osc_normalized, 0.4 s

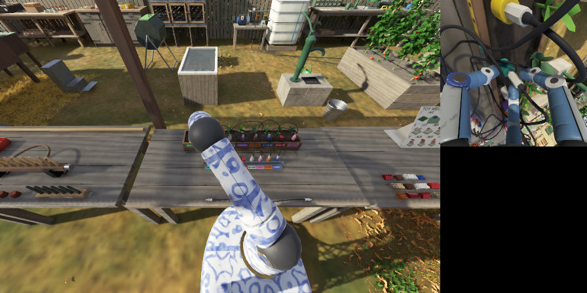R 664 168 138, 48 -26 -84, 71 -44 55, 30, tips 0 -32 147, 16 9 146, -16 9 146. Base. Head 0 51. Camera 16 151 824, 63 0 -78, 0 -100 0

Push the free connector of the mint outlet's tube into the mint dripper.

[0.016, 0.006, 0.109, 0.405, 0.610, -0.233, 0.40, 0.000, 0.019, 0.000, 0.102, 0.058, 0.013, -0.083, 0.050, 0.009, 0.000, 0.000, 0.000, 0.000, 0.000]
